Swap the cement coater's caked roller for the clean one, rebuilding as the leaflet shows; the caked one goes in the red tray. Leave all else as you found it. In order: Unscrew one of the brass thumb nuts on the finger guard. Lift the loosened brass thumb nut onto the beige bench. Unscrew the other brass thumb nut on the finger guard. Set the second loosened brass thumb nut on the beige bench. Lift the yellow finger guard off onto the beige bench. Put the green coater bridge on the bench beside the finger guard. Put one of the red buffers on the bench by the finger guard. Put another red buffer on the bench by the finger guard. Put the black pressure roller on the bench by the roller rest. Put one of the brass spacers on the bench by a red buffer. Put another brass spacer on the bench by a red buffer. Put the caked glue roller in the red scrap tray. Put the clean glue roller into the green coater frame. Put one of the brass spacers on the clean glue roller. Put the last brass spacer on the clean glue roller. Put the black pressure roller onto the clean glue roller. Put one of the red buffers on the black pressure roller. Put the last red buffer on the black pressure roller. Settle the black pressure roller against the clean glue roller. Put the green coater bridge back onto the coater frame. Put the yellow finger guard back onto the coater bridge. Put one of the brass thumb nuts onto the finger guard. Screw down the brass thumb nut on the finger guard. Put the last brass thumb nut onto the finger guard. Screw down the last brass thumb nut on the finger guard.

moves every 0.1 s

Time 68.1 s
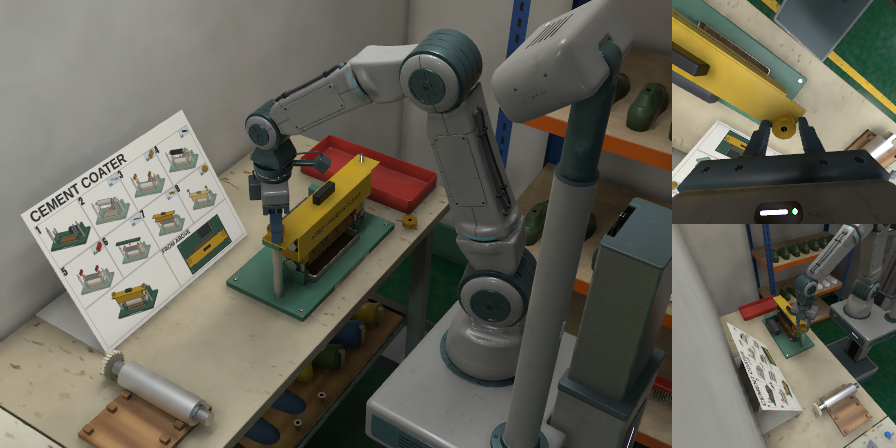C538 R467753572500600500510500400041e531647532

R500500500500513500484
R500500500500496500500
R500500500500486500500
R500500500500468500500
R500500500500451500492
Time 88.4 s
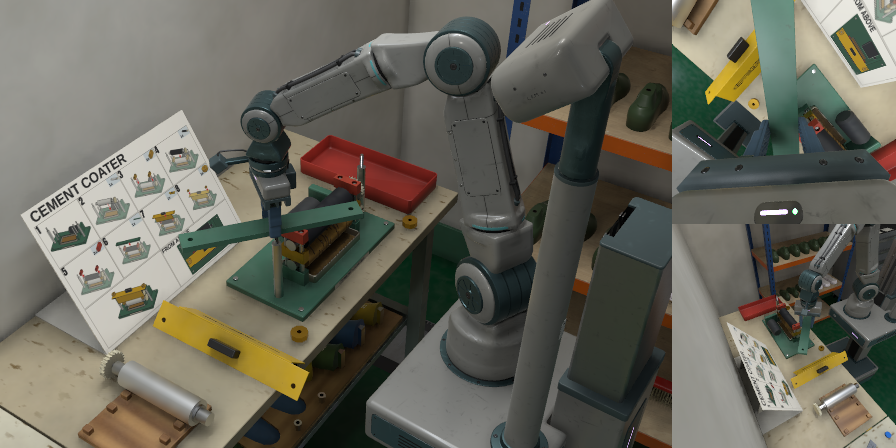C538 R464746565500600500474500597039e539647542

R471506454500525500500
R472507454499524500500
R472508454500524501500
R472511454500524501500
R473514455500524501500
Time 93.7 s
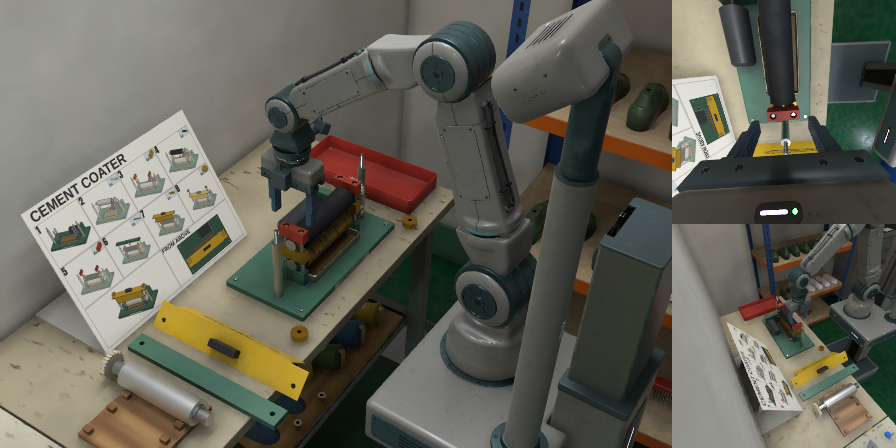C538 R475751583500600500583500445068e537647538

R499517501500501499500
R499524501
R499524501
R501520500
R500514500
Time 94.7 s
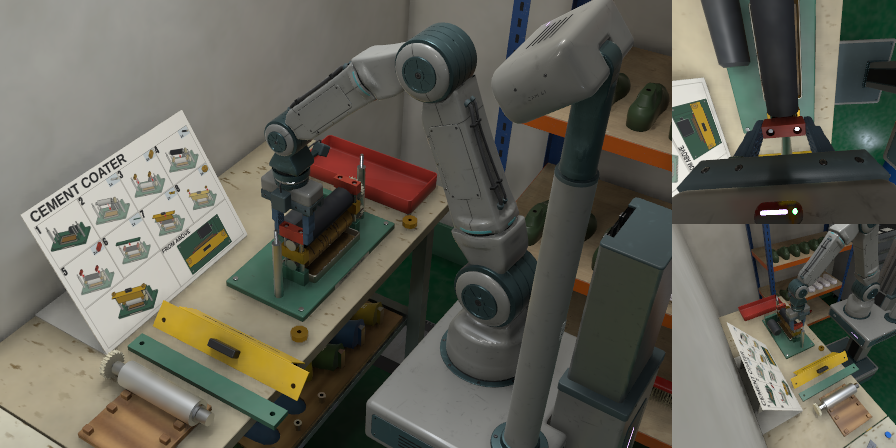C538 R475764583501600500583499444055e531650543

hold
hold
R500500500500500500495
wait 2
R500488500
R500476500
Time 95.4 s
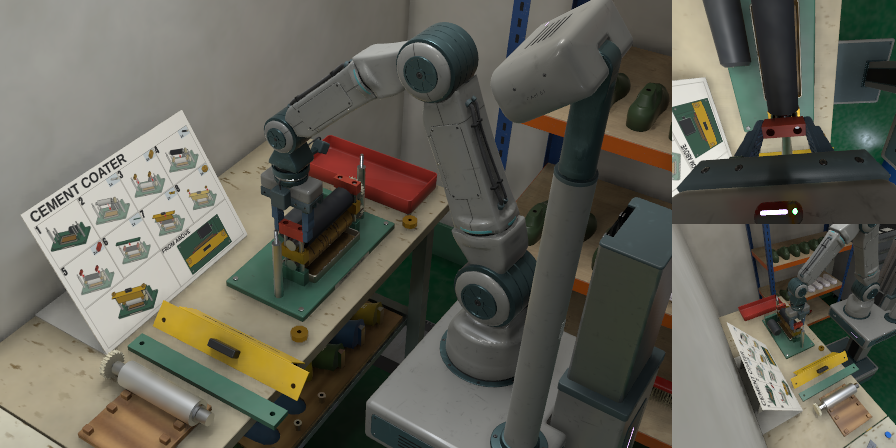C538 R475761583501600499583499444055e532650542

R499468497
R496467493
R489472482500500500500
R483481471
R478493461
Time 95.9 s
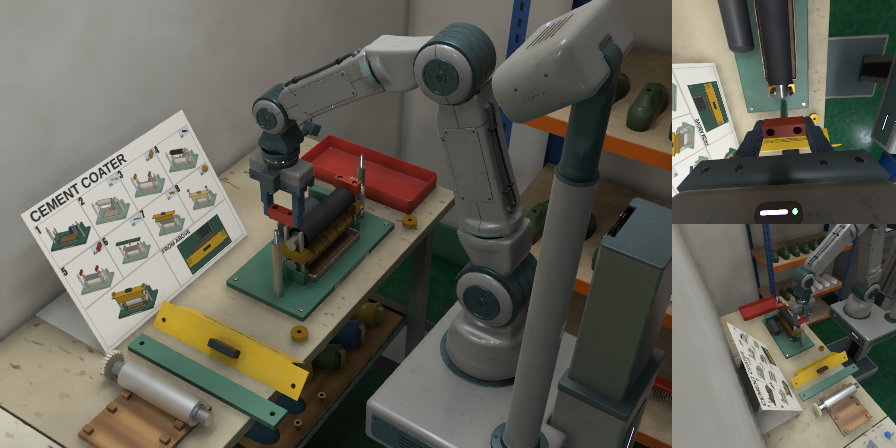C538 R470747574500600500583500444055e537646536

R475502456
R475512456500500501500
R477520459
R482532467e478508504
R487542477e474511509
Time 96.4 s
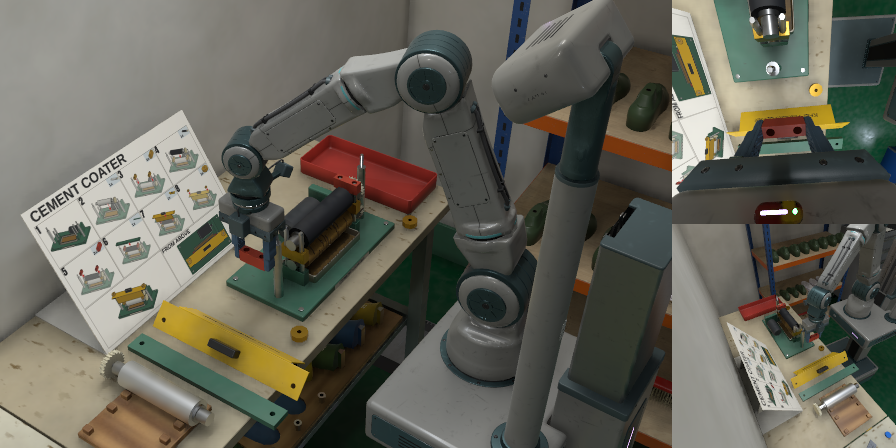C538 R458758554500600500583500444055e529648534

R493549488
R497552495
R499553498
R500552500
R501546500
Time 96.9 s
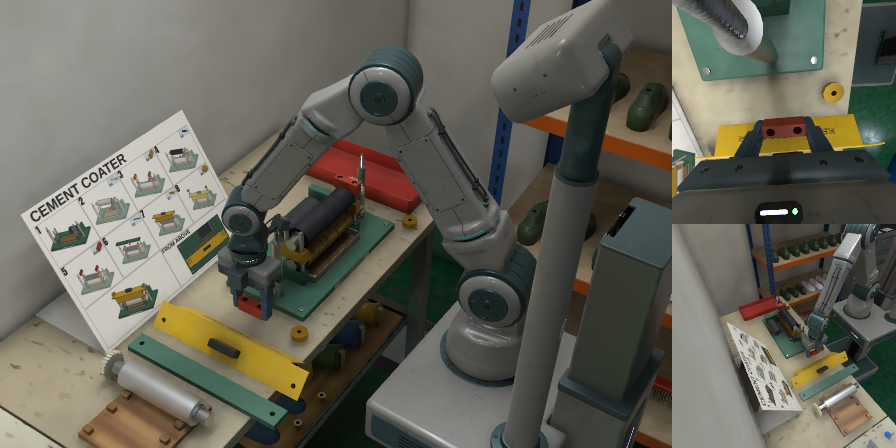C538 R456785552500600500583500444055e513657539

R500537500
R500525500
R501516500
R501507500
hold
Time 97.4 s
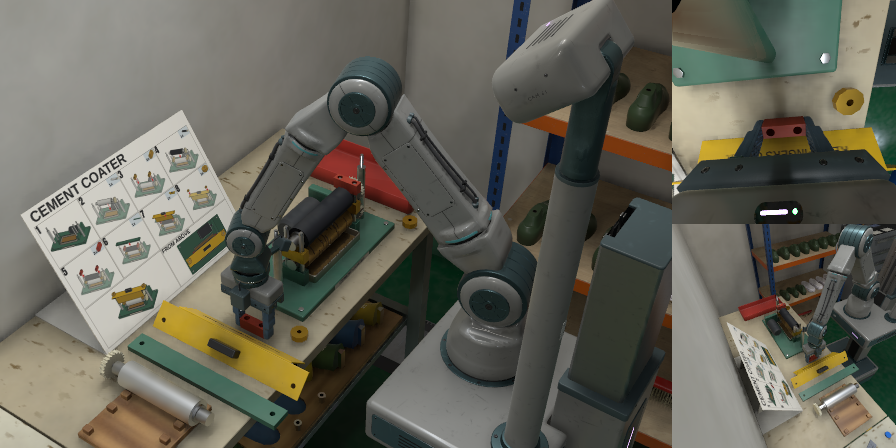C538 R456795552500600500583500444055e505663541

hold
R500502500500500500513
R499501500
hold
R500496500
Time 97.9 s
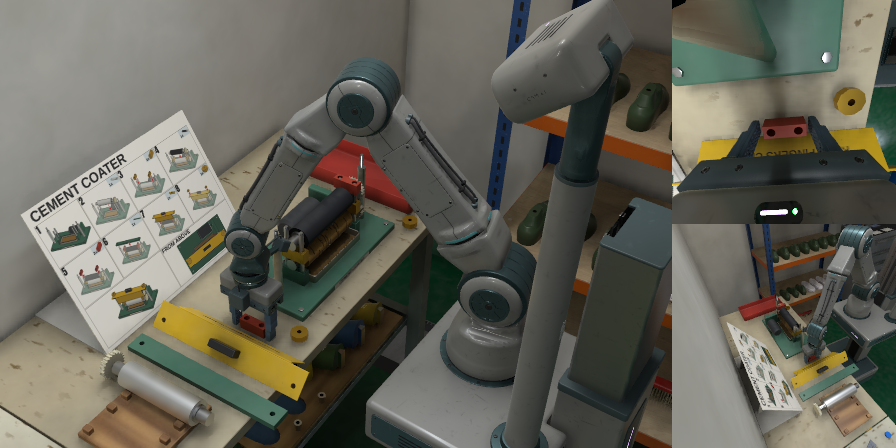C538 R456795552500600500583500444068e505663541

R501486500
R501475500
R500462501
R501454502e530480495
R505452508
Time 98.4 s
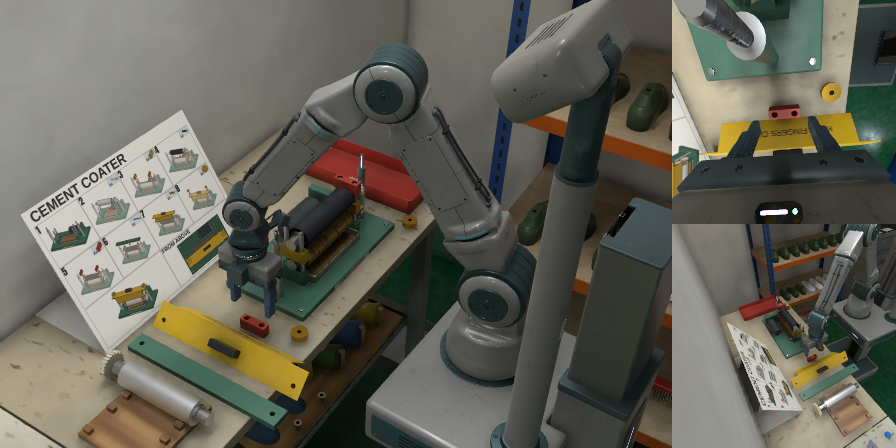C538 R457778552499600500583501444068e515656539

R511455517
R516462528
R521468536
R525475541
R527481543
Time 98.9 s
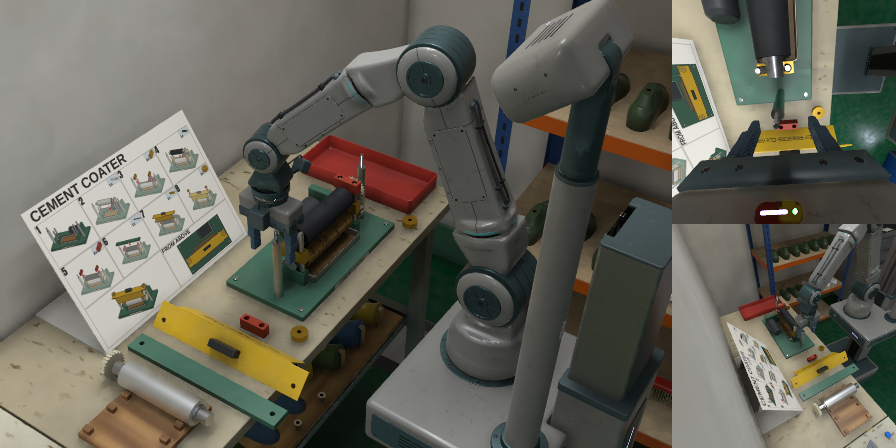C538 R466761567499600500583501444068e530649538

R527485545
R527488546
R528490546
R528491546
R528491546
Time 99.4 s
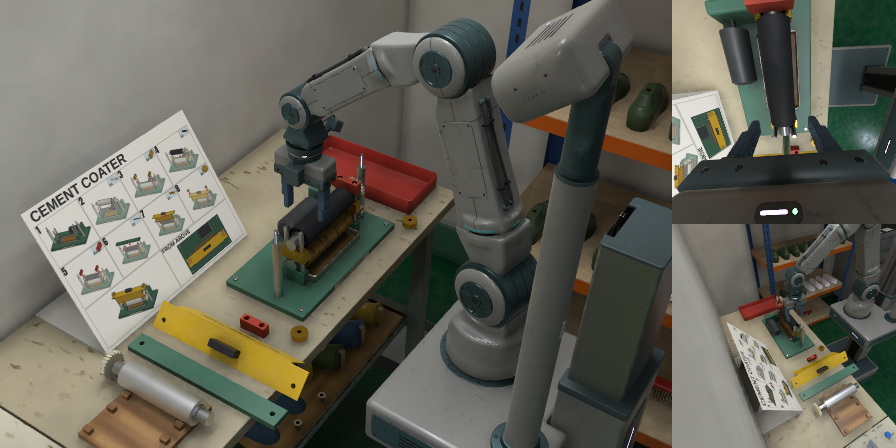C538 R483754592499600500583500444068e537648542

R528491546
R528491547
R528492546
R527493543
R524495539
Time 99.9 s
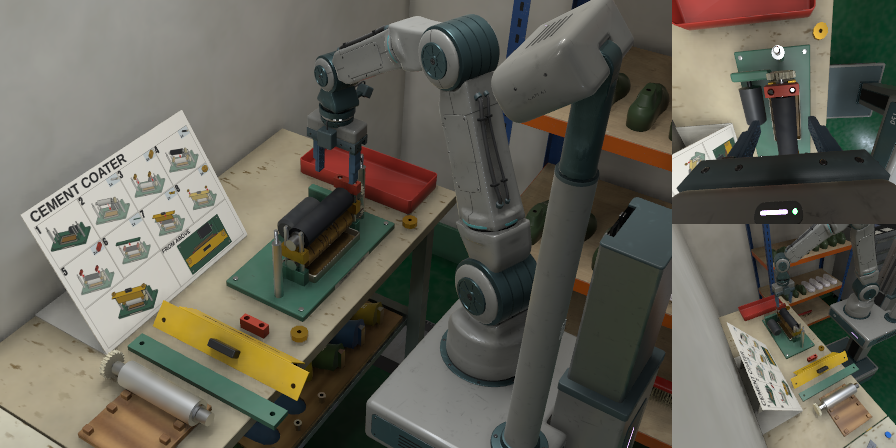C538 R496750614499600500583500444068e540649549

R517501529
R510506518e502505513
R505505508
hold
hold
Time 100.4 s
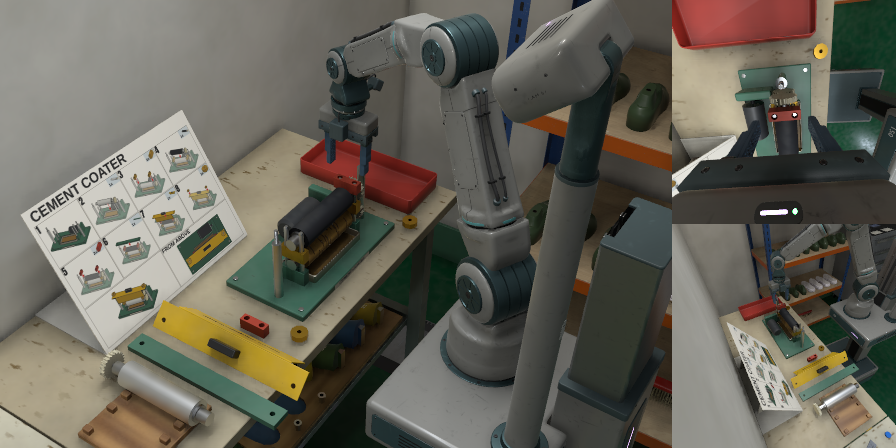C538 R502751622500600500583500444068e541651555

hold
hold
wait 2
R500509500500500499500
R501518499
R501524499
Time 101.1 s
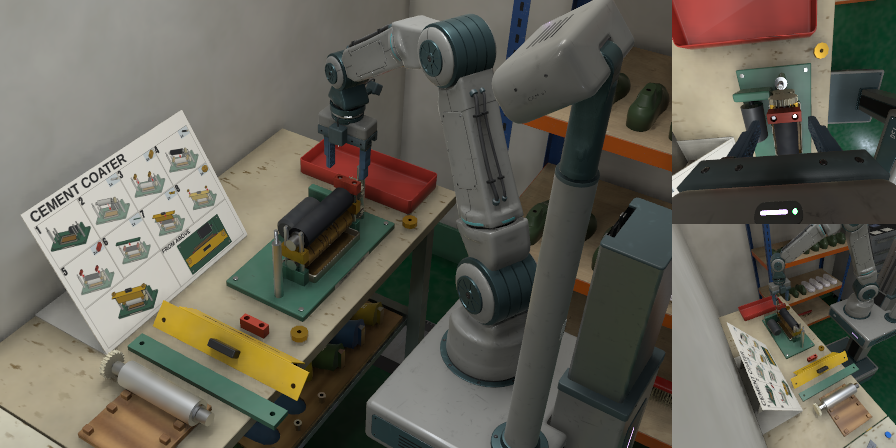C538 R502755622501600500583499444068e540652556

R501524500
R500520500
R500514500
R500507500
hold
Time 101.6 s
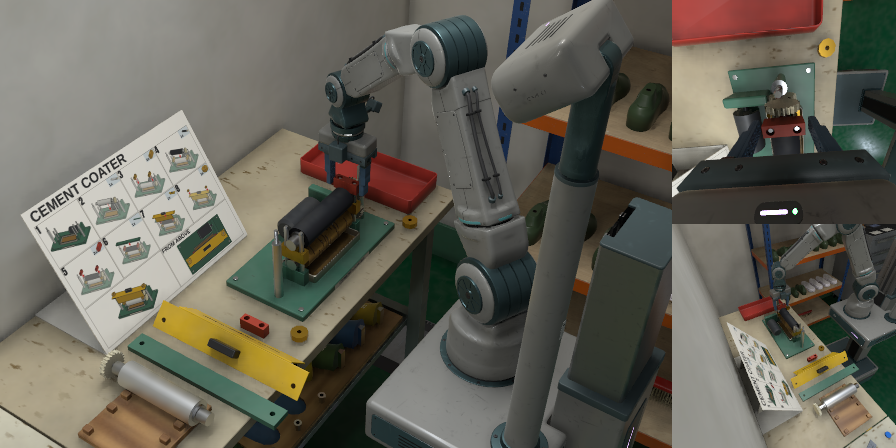C538 R502764622501600500583499444068e538654560

hold
R500499500500500500483
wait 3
R500500500500500500495
hold
hold
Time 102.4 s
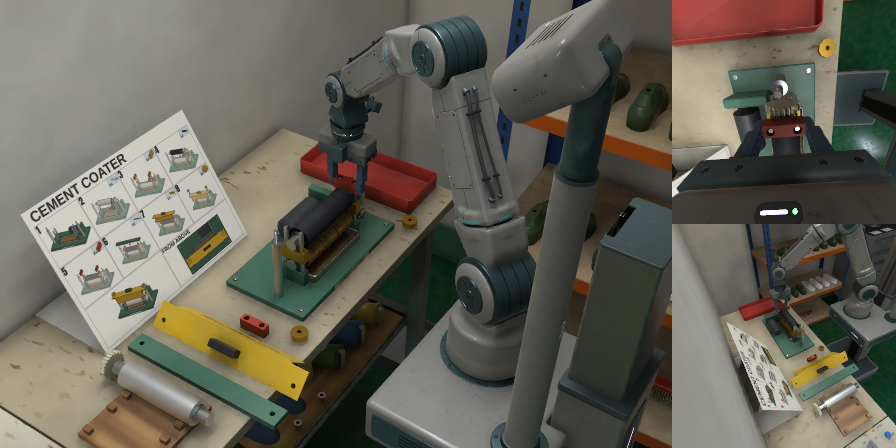C538 R502764622501600500583499444055e538654560

R500488500
R500475500
R497469497
R492472491
R479479480
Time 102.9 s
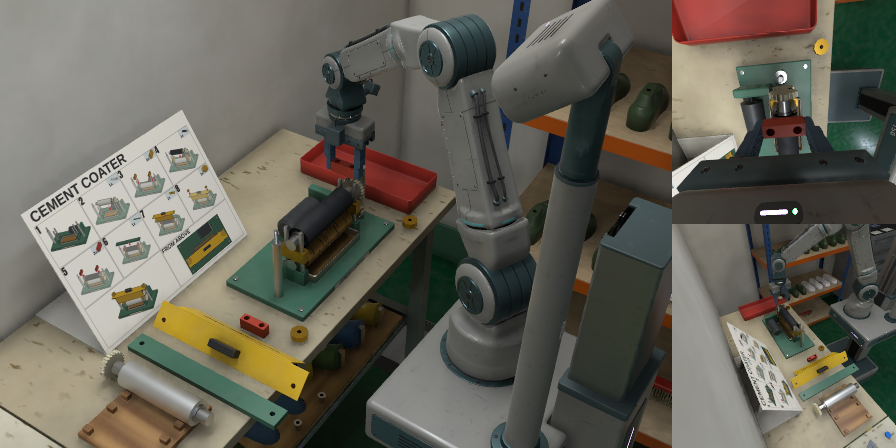C538 R500752620500600500583500444055e540651554

R468487470
R462495463
R460500461
R459502460
R458503460
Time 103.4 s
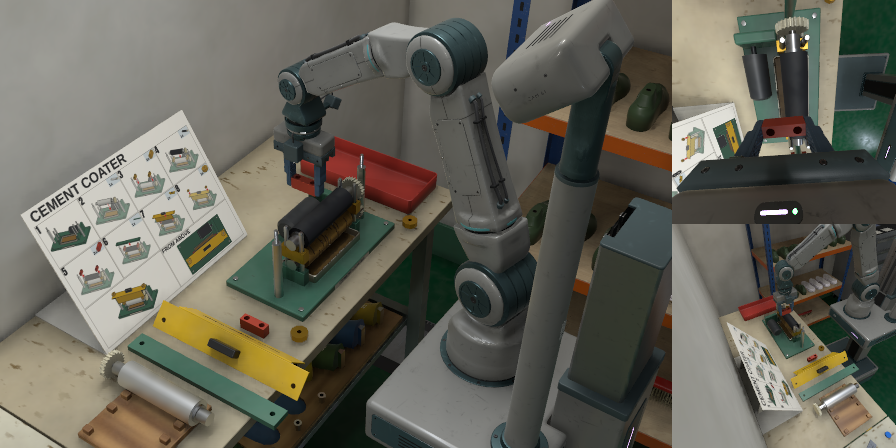C538 R479750601501600500583499444055e535650547

R458503460
R459503460
R459504461500500501500
R459505461
R460509461e480508498
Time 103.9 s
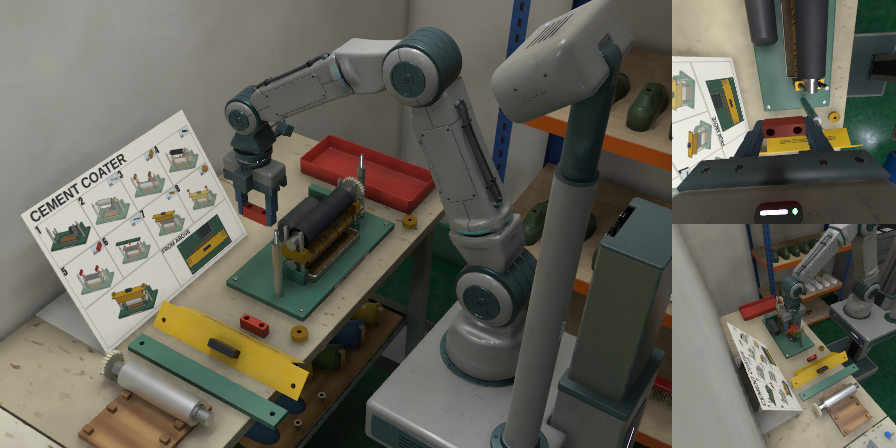C538 R456752580500600500583500444055e526652543

R461513461
R463521464
R466528467
R476537477
R486544487
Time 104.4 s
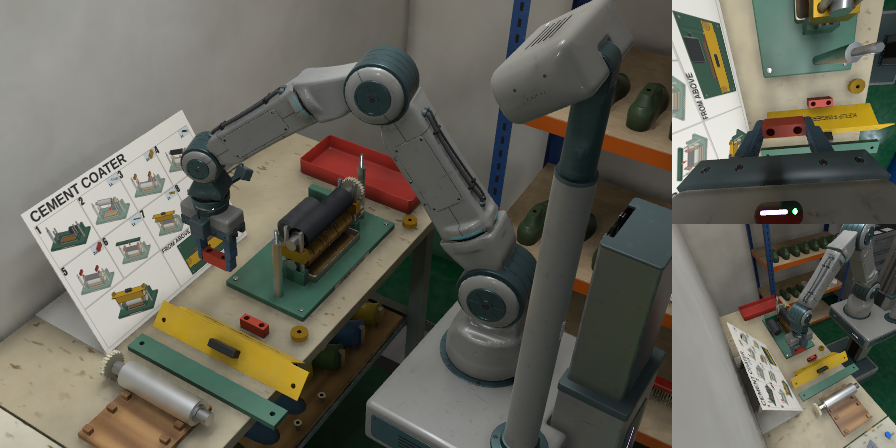C538 R439767565500600500583500444055e511659543

R494551495
R498554498
R500550500500500501500
R501542500
R501530500
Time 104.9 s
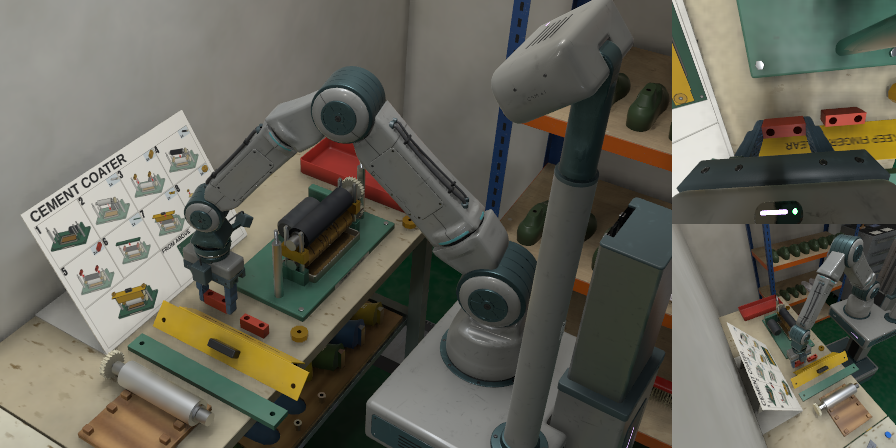C538 R439792564500600500583500444055e499670546

R501518500
R500508500
hold
hold
R500501500500500500513
